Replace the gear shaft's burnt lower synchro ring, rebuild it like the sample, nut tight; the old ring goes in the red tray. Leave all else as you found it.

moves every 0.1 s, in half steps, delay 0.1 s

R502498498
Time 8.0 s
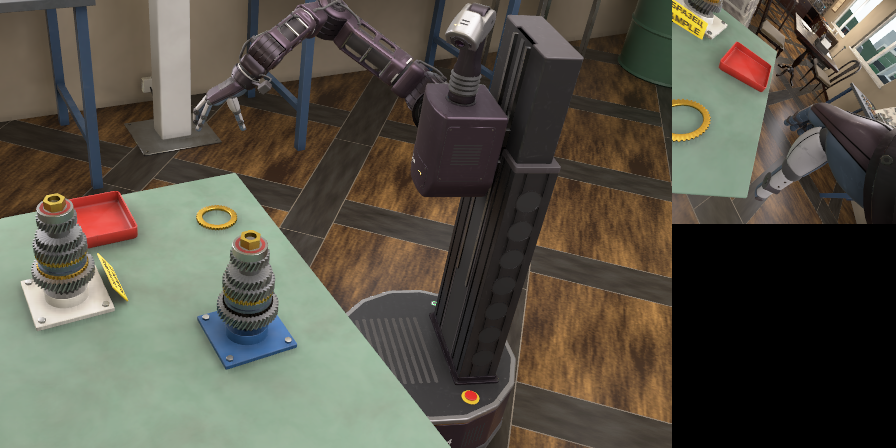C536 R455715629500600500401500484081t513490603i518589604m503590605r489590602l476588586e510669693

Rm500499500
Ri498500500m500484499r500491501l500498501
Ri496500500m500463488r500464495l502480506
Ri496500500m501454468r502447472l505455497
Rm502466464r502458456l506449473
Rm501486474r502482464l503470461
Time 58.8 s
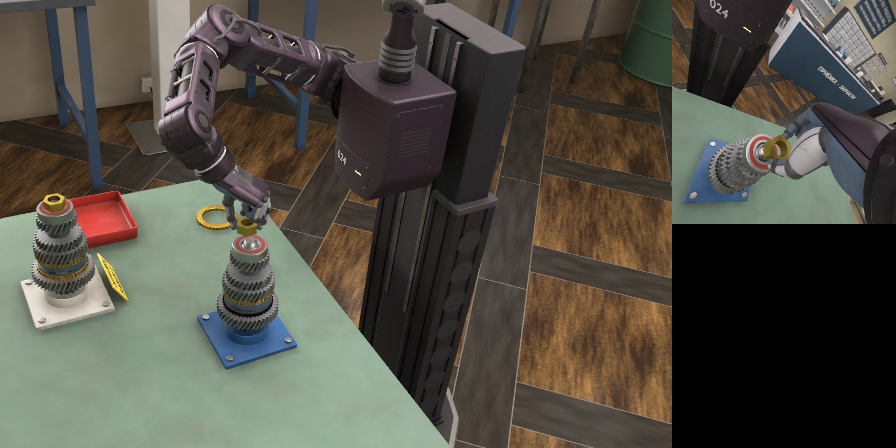C536 R482690502500600500600500507017t512519605i513558605m505538553r491536547l482535543e461635562

R473506476500538500500e477528511
R473508476500540500500e477530511
R473508476500538500500e479532510
R473508476500538500500e482530508
R475508476500538502500e484528509
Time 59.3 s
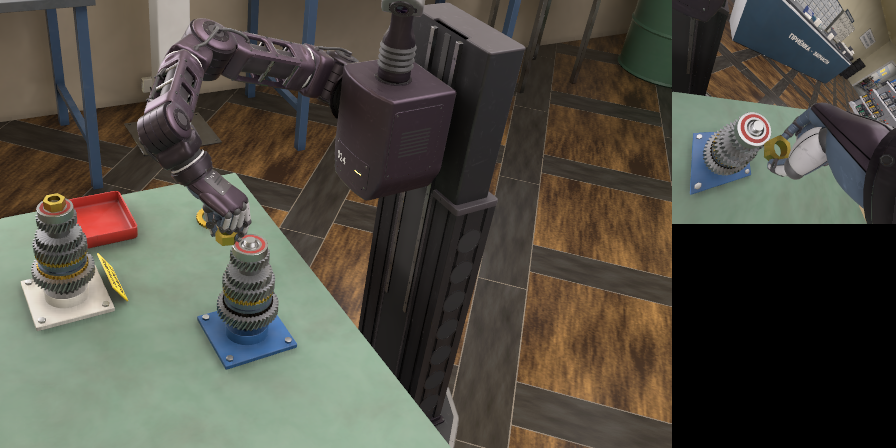C536 R474691496501600500596499472017t512519605i513558605m505538553r491536547l482535543e456642564

R475512476500538502500e484530509
R473518476498538500500t502514497i502488497
R473528476498538500500e489524506
R474540478500538500500e489528504
R476554478500534500500
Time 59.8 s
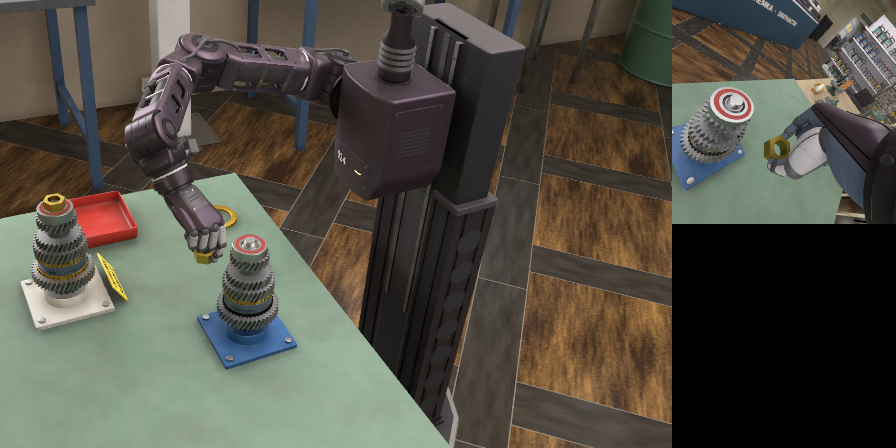C536 R466697489501600500580499440017t512519605i513559605m505538553r491536547l482535543e452650566

R480566481500528502500
R486574487500522502500
R494578490500514502500
R497580495500508500500e499538494
R500578498
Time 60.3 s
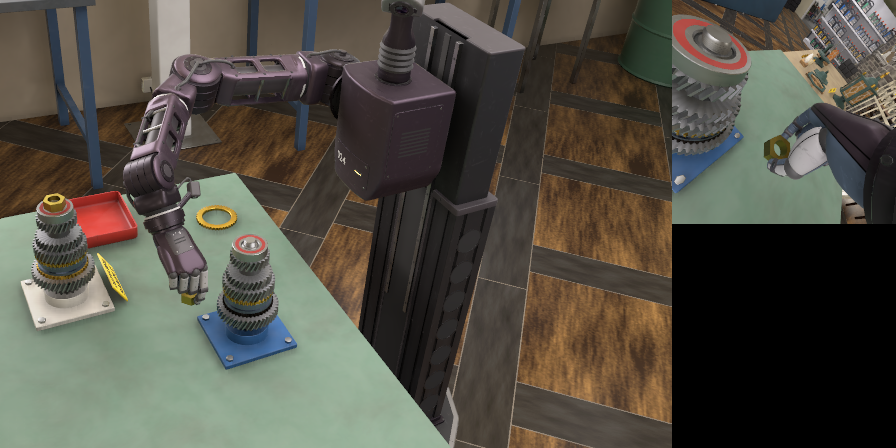C536 R461717485500600500566500425017t512519605i513559605m505538553r491536547l482535543e450660566

R500580500
R502580500
R504580499
R502576498e511548488
R502568500e512540492
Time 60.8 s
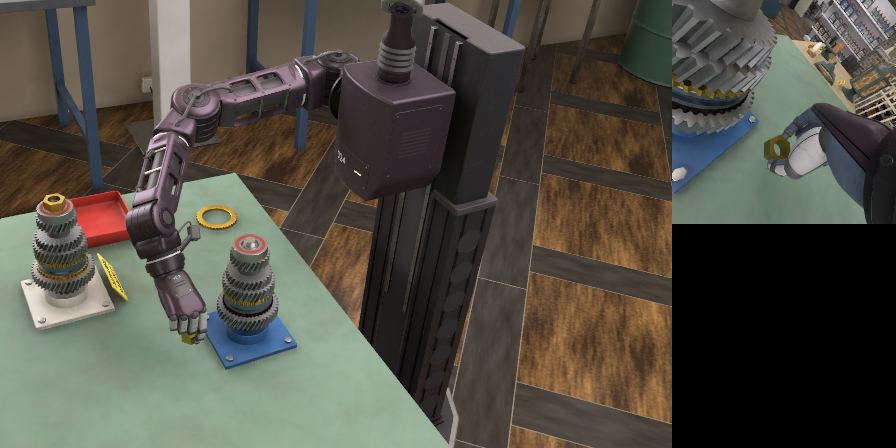C536 R461739485501600500565500424017t512519605i513559605m505538553r491536547l482535543e451674563

R502554500
R502536500
R502522500
R502510500500502502500
Rt503514497
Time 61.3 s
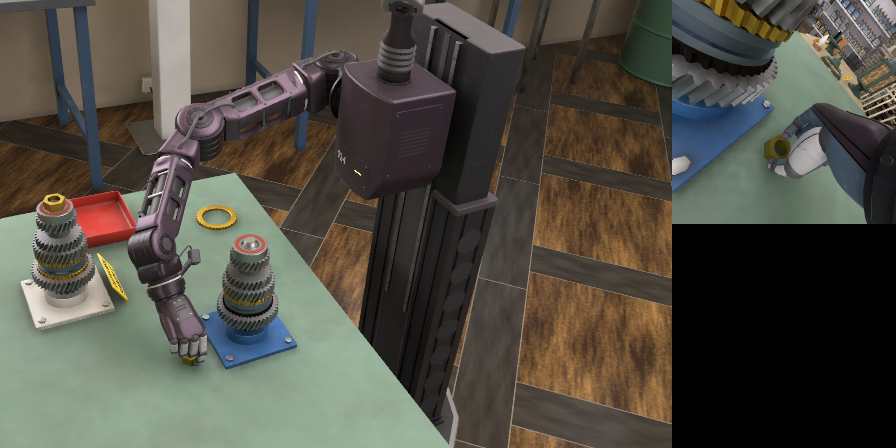C536 R461750485501600500565500424017t512519605i513558605m505538553r491536547l482535543e454682561

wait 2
Rt501507499i500494499
Rt499500500i499500500
Rt500498500i500502500
Rt500496500i501504500
Rt501490500i501510500m500499502r500500501l500500501
Rt500478499i500522500m500500505r500499504l501499504
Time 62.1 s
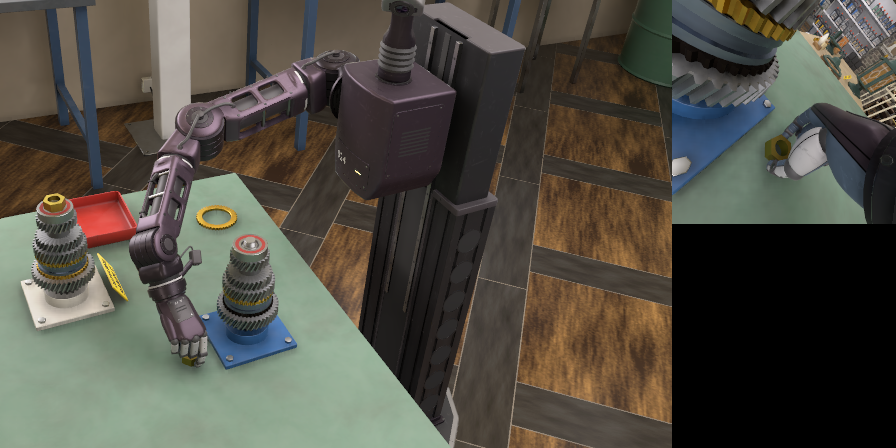C536 R461750485500600500565500424021t512517605i513561605m505538553r491536547l482535543e454682561

Rt501474498i500526498m500500505r500499503l500499503
Rt501484499i500519497m500500505r500499505l501498503
Rt500492498i500507498m500499504r500499504l501498503
Rt500498500i500501500m500499503r500499504
Rm500500502r500500502e499514504
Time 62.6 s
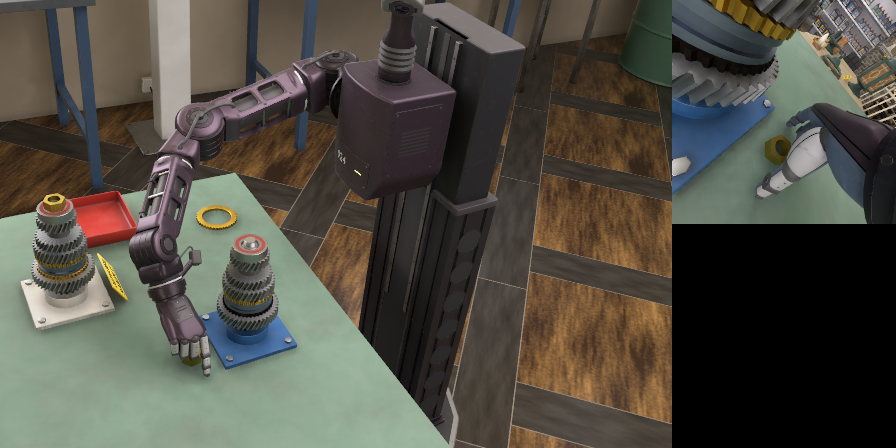C536 R461750485500600500564500424060t513490603i513590603m505537560r492534553l482532547e454682562

Rl500500501e500528510
Rr500500501e501536513
Rl500501501e504534509
Re505528505
hold
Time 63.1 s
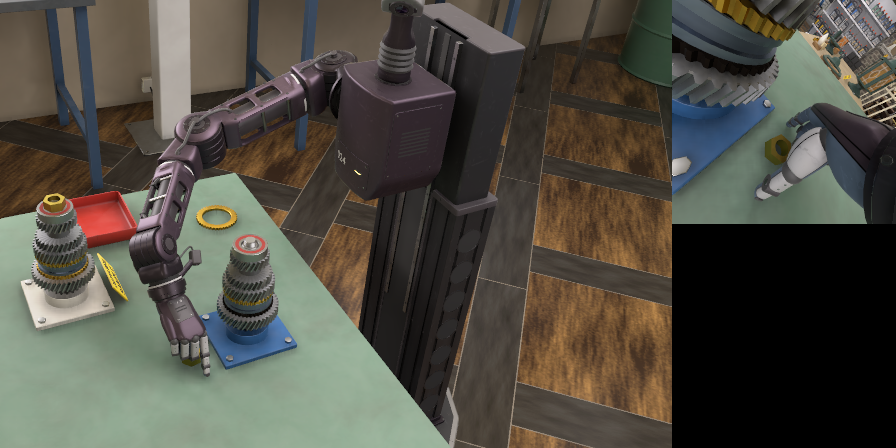C536 R461750485500600500565500424061t513489603i513589604m505537562r492534555l482532549e454689564

hold
R502480500
R502458500
R502434500
R504414501
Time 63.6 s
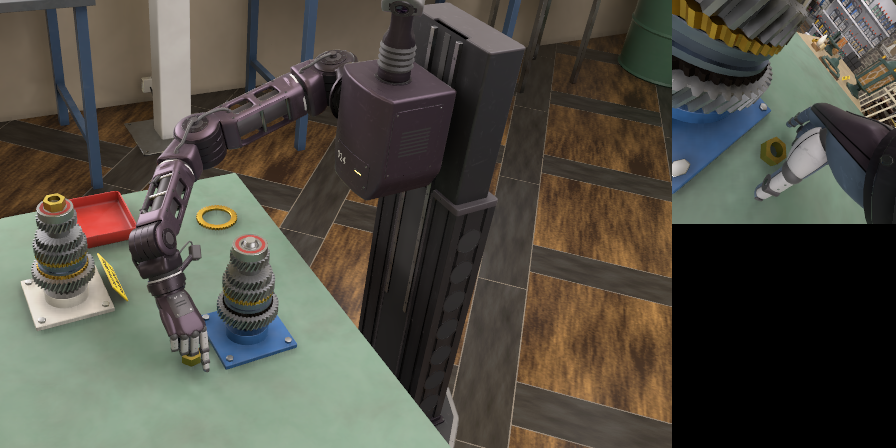C536 R461746485500600500564500424061t513489603i513589604m505537562r492534556l482533550e453688565

R507402504500502498500
R510398508501506496500e480438516
R518396512501510496500
R523400517501514494500
R530404523502518492500
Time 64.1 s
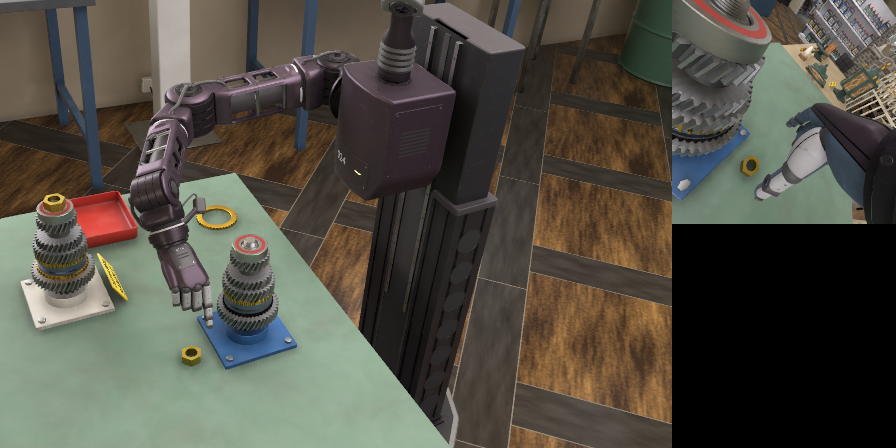C536 R463720486502600500561499421061t513489603i513589604m505537562r492534556l482533550e448673569

R536410530504522491500
R543422536505528487500e488436545
R549434539503532486500e490440547
R553442540503532486500e495444544
R551448540505532487500
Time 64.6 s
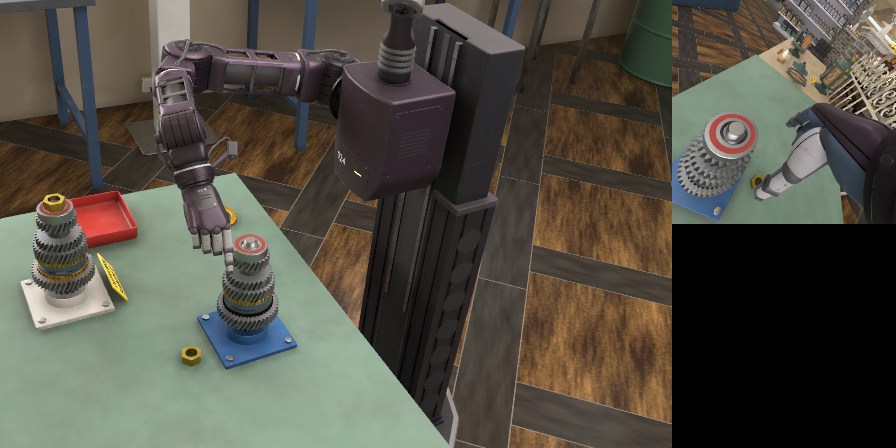C536 R473698495511599501541496409061t513489603i513589604m505537562r492534556l482533550e444657580

R544462534505528487500
R535476528505522489500
R523498517502514492500
R513518507
R506518501500502500500
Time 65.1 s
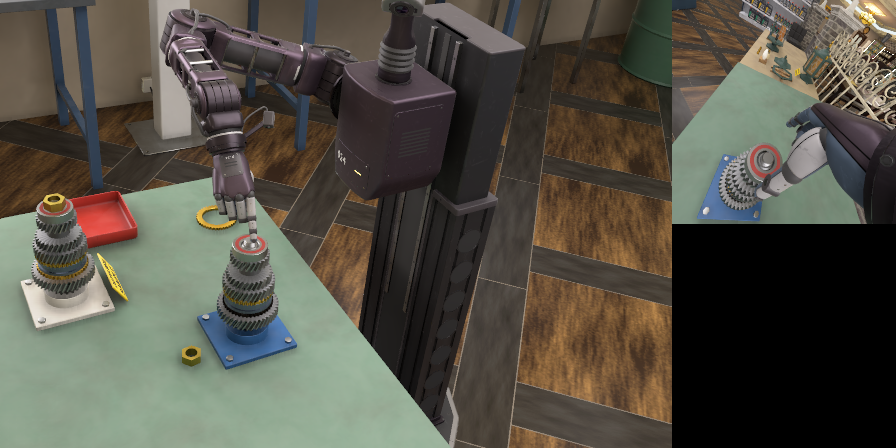C536 R483689504521598500519496402061t513489603i513589604m505537562r492534556l482533550e444647588

hold
R502500498
hold
hold
Ri501500500m500500504
Ri503500500m499502517
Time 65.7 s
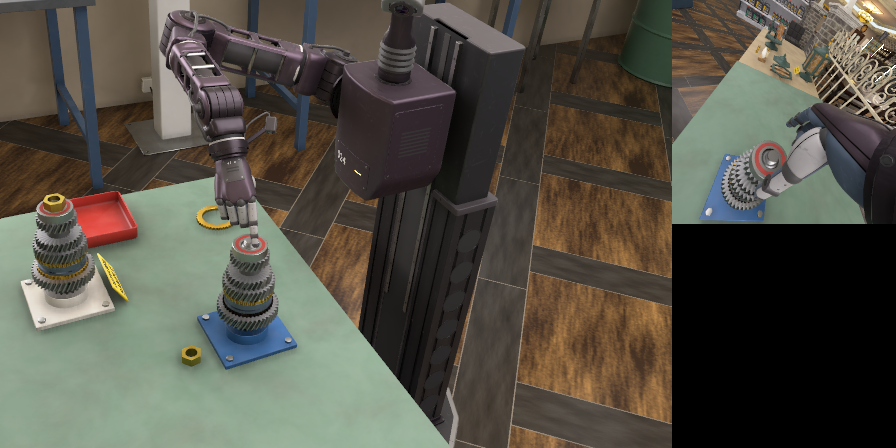C536 R484692504521598500518496402061t513489603i513589604m505537562r492534556l482533550e444648588

Ri505500500m498519535
Ri506502500m500546537
Rm501544523
Ri502503499m502529506
Rm501515499
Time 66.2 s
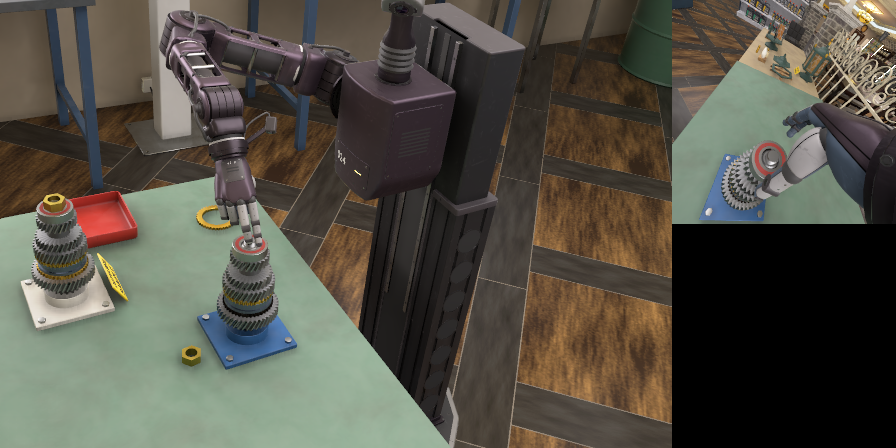C536 R484692504521598500518496402081t513489603i520588605m505579606r492534556l482533550e444648588

hold
Rt500505502i500497501m500499500
R502512498t500509503i500498501m500495501
R502526498t500504501i500498500m500497500
R502536498t500506501i500499500m500498500
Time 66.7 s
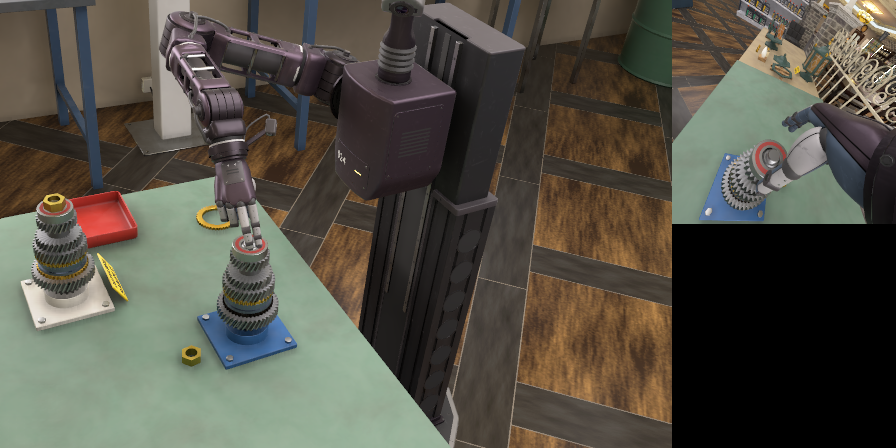C536 R484694504521598500518496402078t513495605i520585606m505585605r492534556l482533550e444648588

R502540500t500511502i500496501m500496500r500500498l500500498
R502534500t500517502i500493502m500493501l501500498e498510498
R502524498t500495499i500501500m500502500r500500501l500500501
R502512498r500500501
Rt500487497r500500501
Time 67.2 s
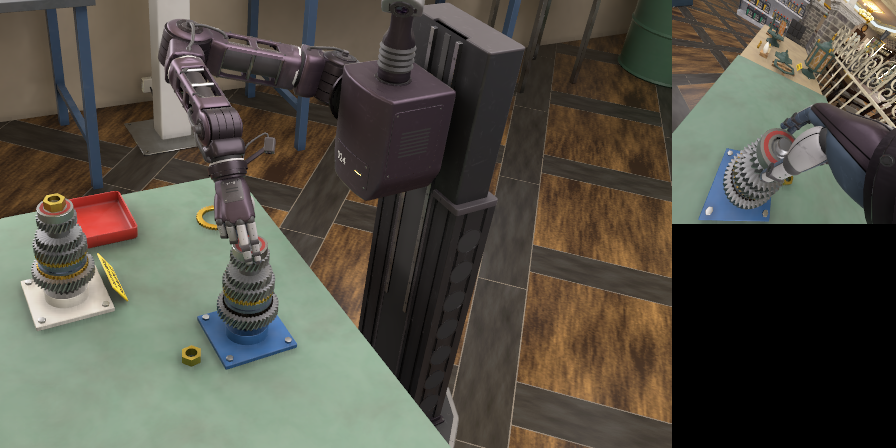C536 R484702504521598500518496402068t513502606i520582606m505582606r492534555l482533549e443652587

Rt500495499
Rt500503500i500499500m500495500
Rt500512500i500491499m500488500
Ri500491499m500488500
Rt500509499i500492499m500488500
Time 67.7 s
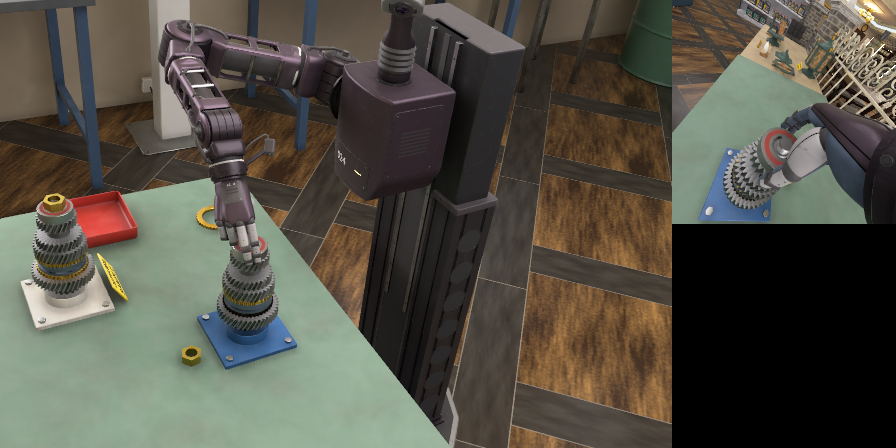C536 R484702504521598500518496402068t513499605i520580606m505579605r492534555l482533550e443652587

Rt500510500i500489500m500501500
Rt499500500i500487500
Rt500506500i500498500m500496499
Rt502522497i499492499m500488498r500500498l501500498
Rt503536492i498485498m499482496
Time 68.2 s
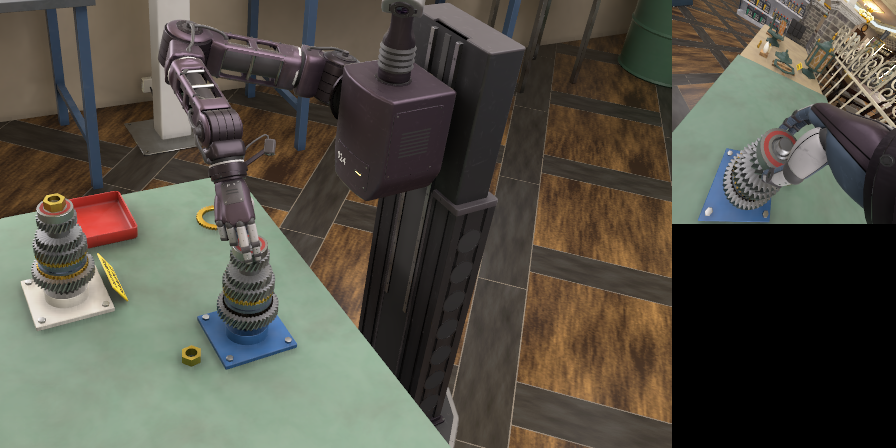C536 R484702504521598500518496402055t512506605i520572605m505574605r492534555l482533550e443652587

Rt504539490i498481498m499481496r500500497l501500498
Rt504539489i498479497m499479495l501500498
Rr500500498
Rr500500498l500500498
Rt502539489r500500498l500500498
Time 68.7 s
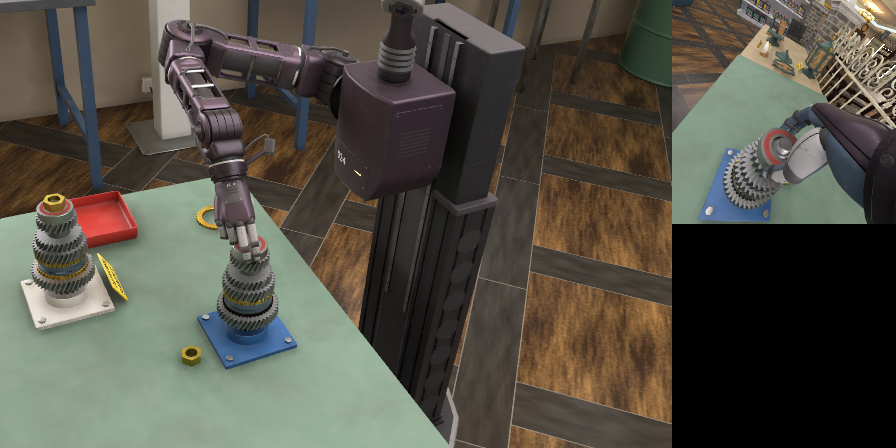C536 R484702504521598500518496402052t514508605i519572605m504573605r492534552l483533547e443652587

hold
Rm501480496r500500498l500500498
R502488498
R502474498
R502454500500500500500i499479497r500501499l500501499
R502436500
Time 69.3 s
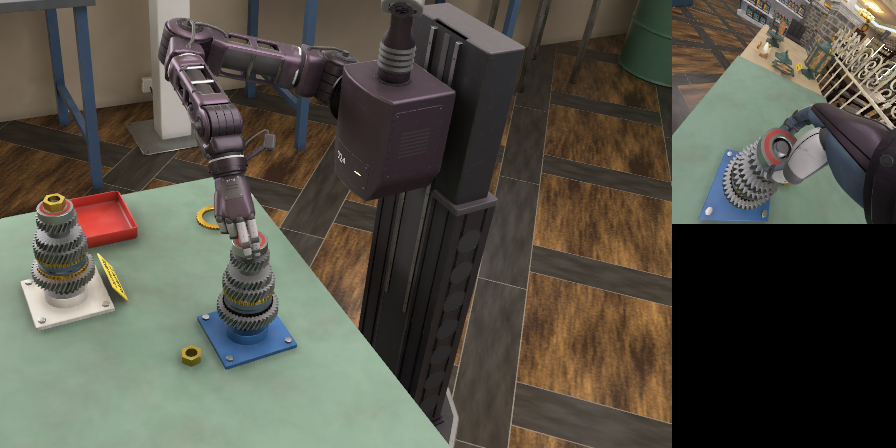C536 R484699504521598500518496402052t513508605i519572605m505573605r492533549l482533544e443651587

R492436500500502500500
R478448499500504500500
R455488498500510500500r500501499l500501499
R435530496500514500500e490522516
R429562497500514500500e488534516
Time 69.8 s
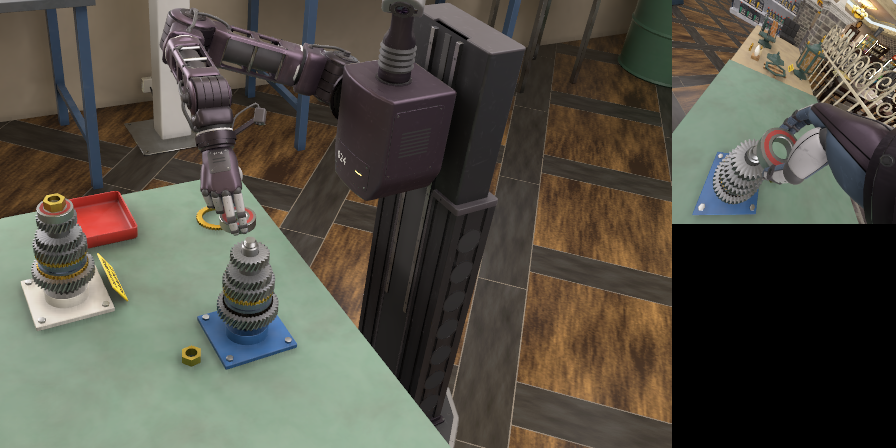C536 R476689504521598499513496401052t513508605i520572605m506573605r492535548l482534543e443648590

R429578497500514500500e487546512
R437584499500512500500r499501499e489552506
R443590498500510502500e491554502
R447594499500510502500e494556499
R451596500500510500500e497556497
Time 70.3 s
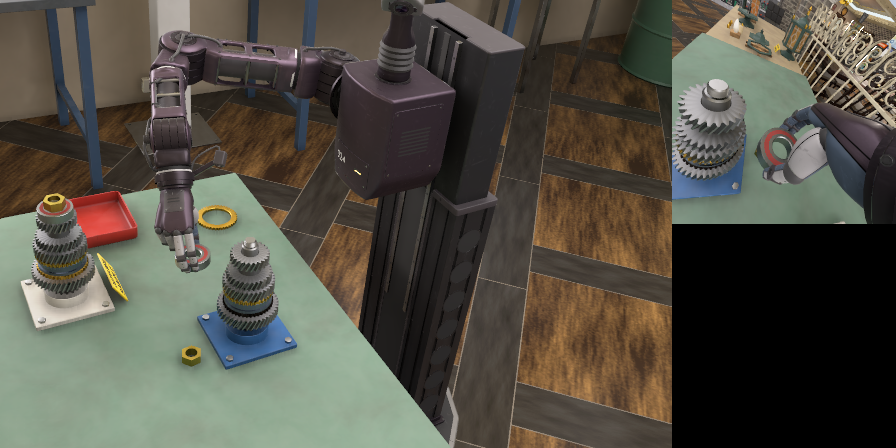C536 R458712503521598497502497400052t512508605i520572605m506573605r491536547l482535542e440660593

R455596498500510500500
R458596497500510502500
R460592497500508502500
R466588499500506502500
R480574500500504502500e507544485
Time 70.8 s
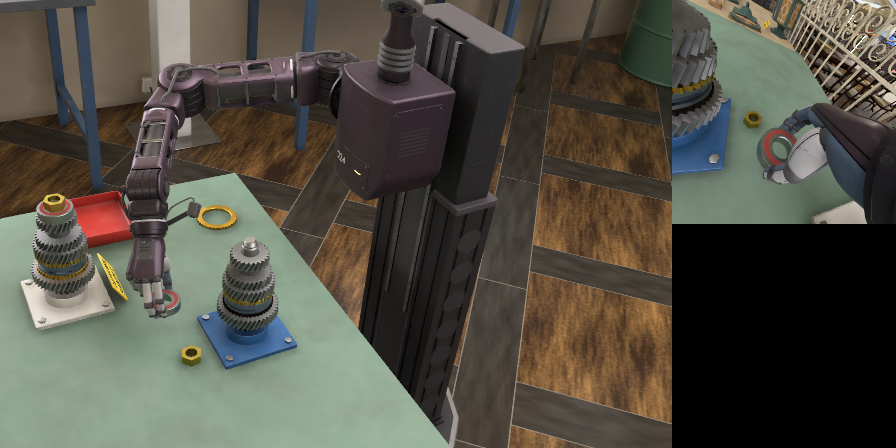C536 R445738502521598495493497400052t512508605i520572605m506573605r491536547l482535542e440677591

R494554499
R500536500
R502520498
R502508498t504539488
hold
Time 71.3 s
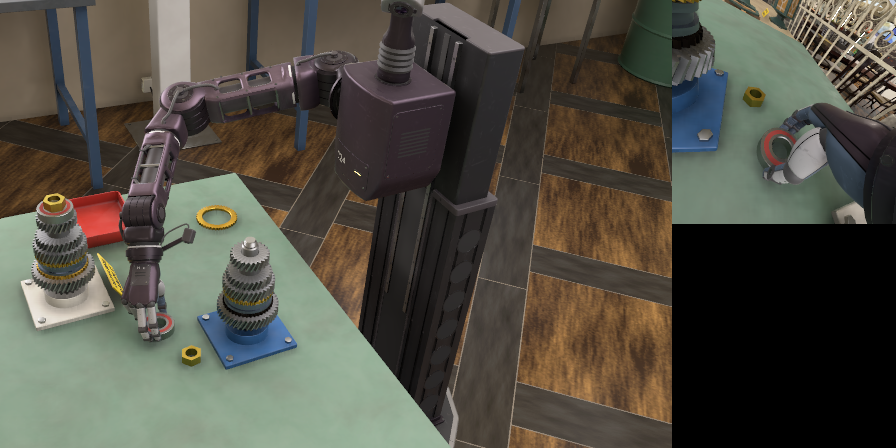C536 R444750502521598495492496400052t512508605i520572605m506573605r491536547l482535542e442686589

hold
R502502500t502529494i499487499m499486497
Rt501513499i499494500m500493499
Rt500499500i500501500m500501500
Rt500497500i500503500m500503500
Rt500495500i500504500m500504500
Rt500483498i500514499m500513499r500500501l500500502
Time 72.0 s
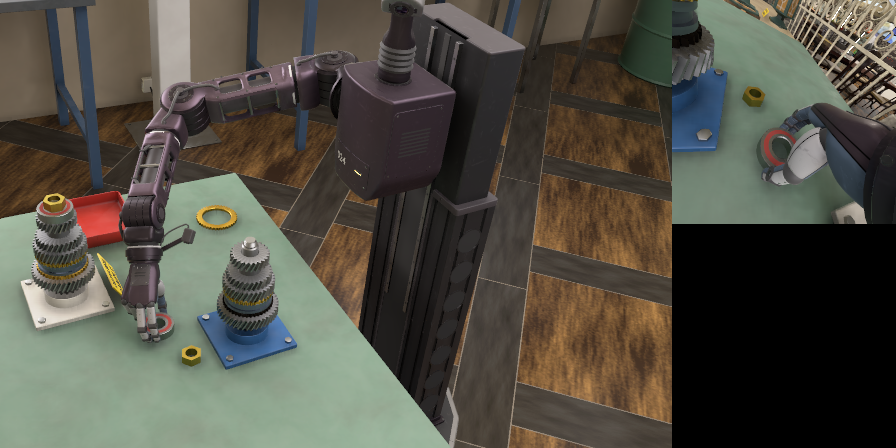C536 R443750502520598495492496400055t513506605i520574605m505575605r491536547l482535542e442686589

Rt500481498i500512500m500514500r500498505l500499502
Rt500483497i500507500m500510500r500499504l501498505
Rt499493498i500502500r500499505l500499503
Rt499501500i500501499r500499504l500500502
R502488498r500499504l500500501
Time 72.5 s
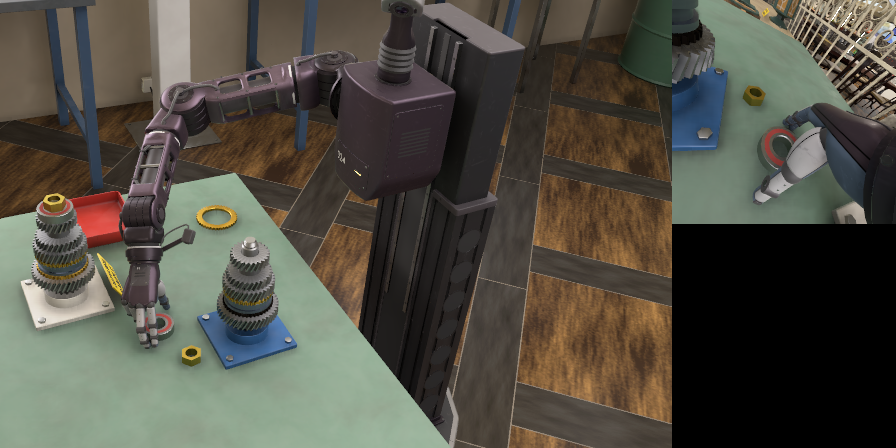C536 R443751502521598495492496400081t513486602i520588605m506590605r491534552l482533547e442686589

R502470498t500503501r500500502l501500501
R509446498t500504502i500498501m500497500l501500501
R517422498500496498500i500498501l500500501
R527406498500490498500l500500501e492446508
R540402496500486498500l500500501e494442501
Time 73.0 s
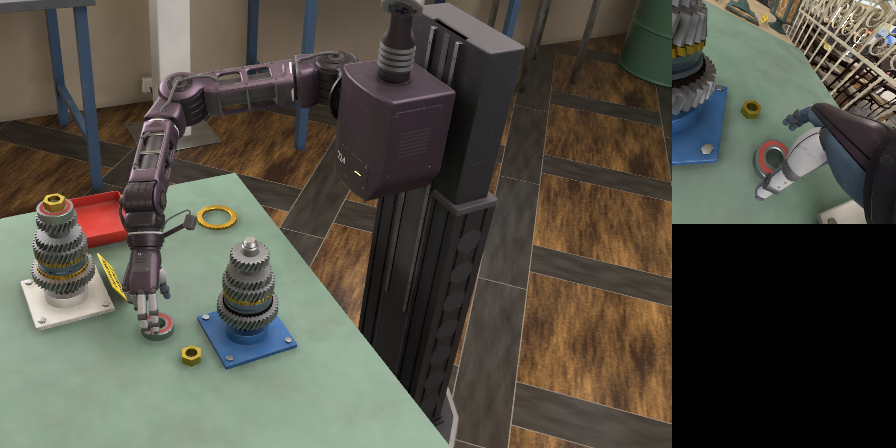C536 R445740502521598495493496400081t512490604i520587605m506588605r491534555l482533548e441680591

R546402494501484496500e497444497
R548404494501482496500l500500501
R548402494501482496500
R548402494499482496500
R550416495499484496500l501500501
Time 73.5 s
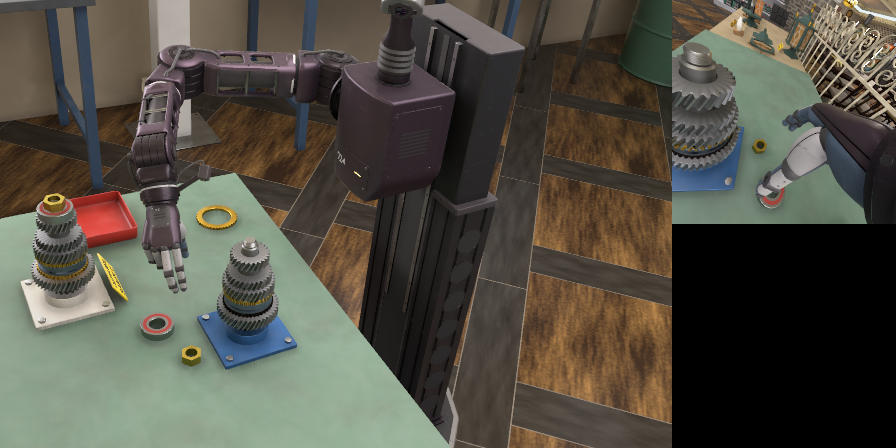C536 R455716501524597498506497400081t513492604i520587605m506587605r491534555l482533549e440666591

R558434498500488498500
R565464504500492498500e505466497
R572498508
R574520510
R569526511
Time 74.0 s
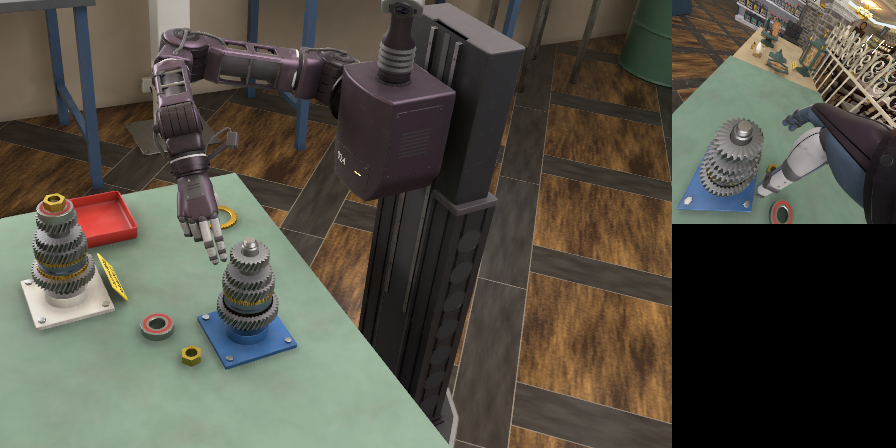C536 R472700502526597501518496402081t513492604i520587605m506587605r491534555l482533550e442657589

R556526508
R536524506
R516518501
hold
hold
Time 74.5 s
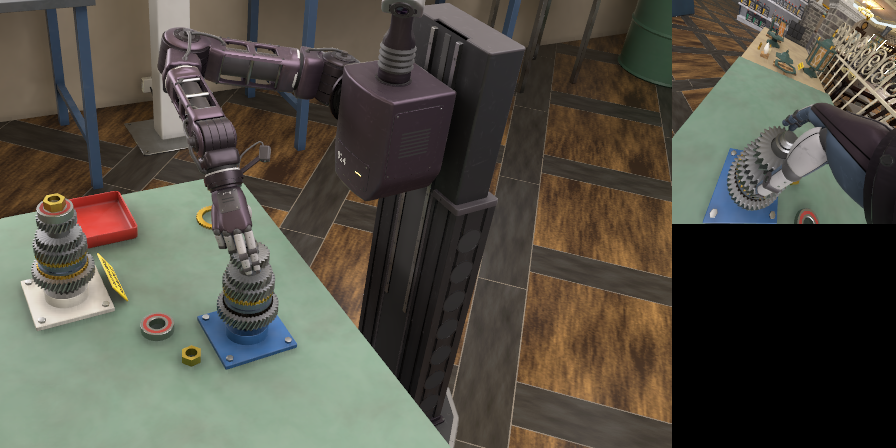C536 R484706504526597501518496402081t513492604i520587605m506587605r491534555l482533550e442657587

Rt500507500i500494500m500494500
Rt500514500i500487500m500488500
Rt500513500i500487500m500488500
Rt500512500i500488500m500488500
Rt500508501i500495501m500497500
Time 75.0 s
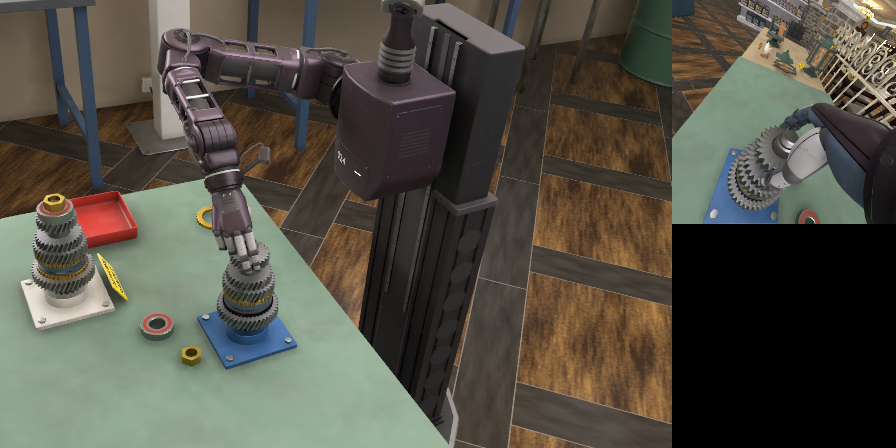C536 R484707504526596501518496402063t513502604i520577605m506578605r491534555l482533550e442657587

Rt501527498i499488500m499489499r500500498l500500498
Rt503543491i498479499m499481497
Rt504547488i498476498m499478496r500500497
Rt504546487i498475497m500477495l501500498
Ri498474497r500500498
Rr500500498l501500498
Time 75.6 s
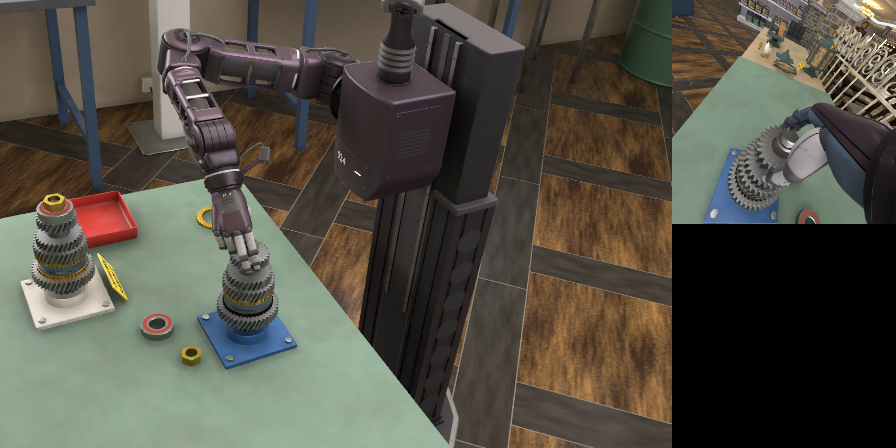C536 R484707504526596501518496402060t513505605i520576605m505577605r492534552l482533547e442657587

Rr500500498l500500498
hold
R502498498r500500498l500500498
R502488498
R502472498
R502450500
R502434500r500501499l500501499e505466507
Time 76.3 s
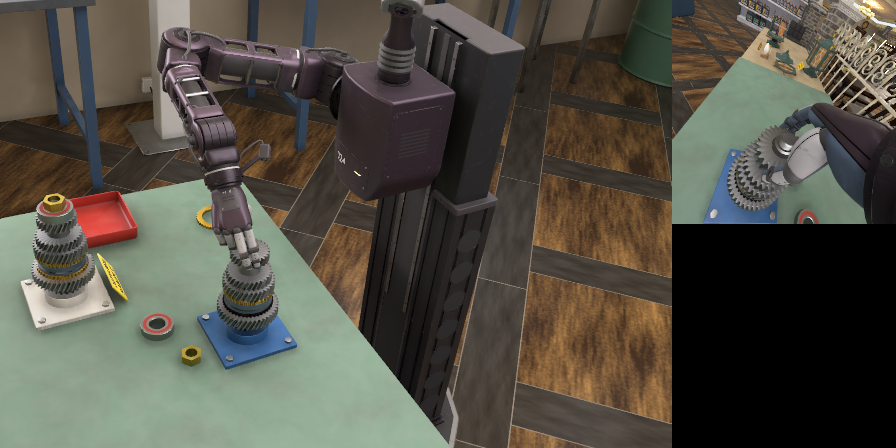C536 R484705504526596501518496402060t513505605i520576605m506577605r492534549l482533544e442656588

R498424500e507460506
R490428500500502500500e507466508
R467458499500506500500
R445492498500510500500r500501499l500501499
R429532497500514500500
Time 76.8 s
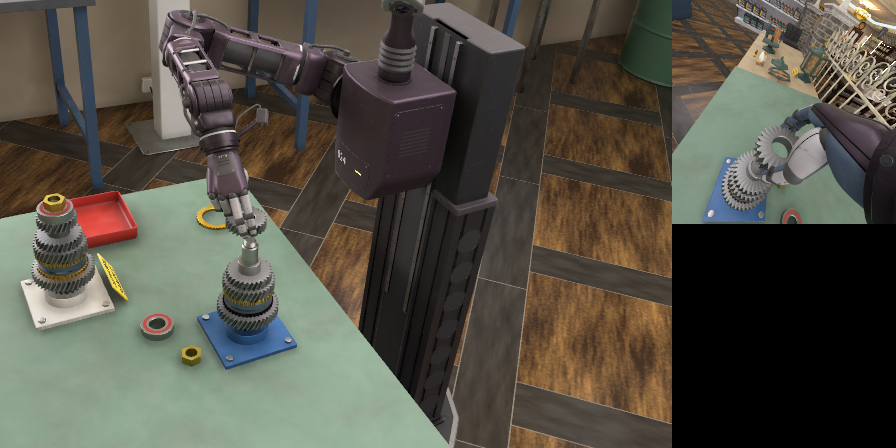C536 R482689504526596500516496401060t513505605i520576605m506577605r492534548l482534543e443648590

R425562498500514500500
R429580499500514500500e489548512
R435588498500514502500e492546508
R443590498500512502500e494552501
R449594497500510502500e496558501
